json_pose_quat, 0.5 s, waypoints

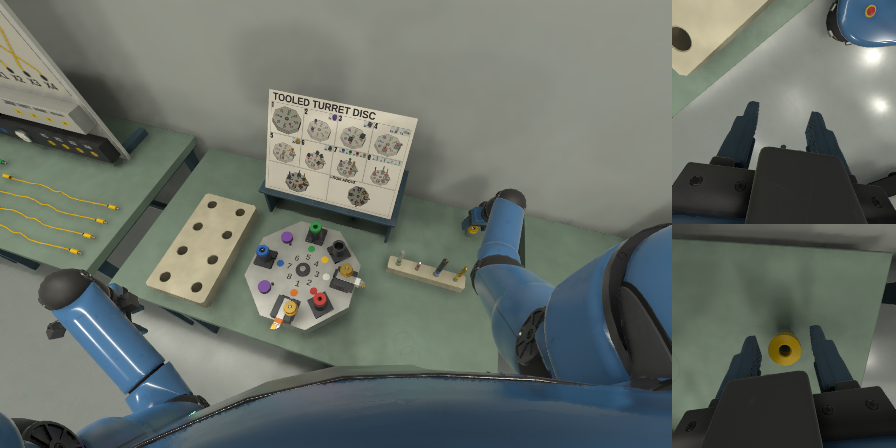R 523 -576 853, 25 -7 -96, -25 -97 0, 53. L 375 424 972, 0 0 -100, -97 -25 0, 52. Base. Head -11 58. Camera 98 -14 1718, 52 -10 -85, -20 -98 0
{"right": {"position": [0.523, -0.576, 0.853], "rotation": [0.019, 0.983, -0.127, 0.132], "gripper": 0.053}, "left": {"position": [0.375, 0.424, 0.972], "rotation": [0.000, 0.792, -0.611, 0.001], "gripper": 0.052}, "base": [0.000, 0.000, 0.000], "head": [-0.199, 1.016]}

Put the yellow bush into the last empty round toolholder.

{"right": {"position": [0.523, -0.576, 0.852], "gripper": 0.022}, "head": [-0.197, 1.016]}
